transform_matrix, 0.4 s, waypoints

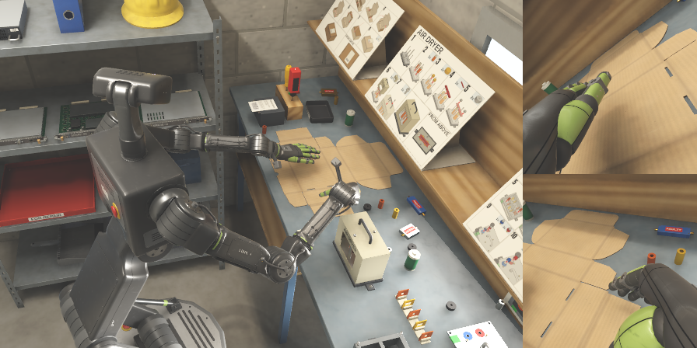R 648 -165 962, 2 67 -74, 97 -18 -14, 94, tips 15 -8 124, 21 101 126, 4 102 125, -12 103 122, -28 101 104. L 671 77 874, 31 -5 -95, -94 17 -31, 28, tips 56 -104 74, 27 -140 101, 5 -154 102, -18 -145 97, -40 -123 85. Base. Camera -280 -985 2121, 44 60 -67, 83 -56 4
right matrix: 0.225 0.974 0.022 0.648 0.718 -0.181 0.672 -0.165 0.659 -0.135 -0.740 0.962; gripper: 0.094; thumb: 0.015 -0.008 0.124; index: 0.021 0.101 0.126; middle: 0.004 0.102 0.125; ring: -0.012 0.103 0.122; little: -0.028 0.101 0.104
left matrix: -0.179 -0.935 0.305 0.671 -0.984 0.171 -0.052 0.077 -0.004 -0.310 -0.951 0.874; gripper: 0.028; thumb: 0.056 -0.104 0.074; index: 0.027 -0.140 0.101; middle: 0.005 -0.154 0.102; ring: -0.018 -0.145 0.097; little: -0.040 -0.123 0.085
base: 0.000 0.000 0.000

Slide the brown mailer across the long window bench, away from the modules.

right matrix: 0.225 0.974 0.021 0.648 0.718 -0.180 0.673 -0.165 0.659 -0.136 -0.740 0.962; middle: 0.004 0.102 0.126; ring: -0.013 0.103 0.122
left matrix: -0.177 -0.931 0.319 0.683 -0.984 0.167 -0.060 0.067 0.002 -0.324 -0.946 0.864; thumb: 0.056 -0.104 0.075; index: 0.027 -0.143 0.098; middle: 0.005 -0.153 0.102; ring: -0.018 -0.144 0.098; little: -0.040 -0.124 0.084
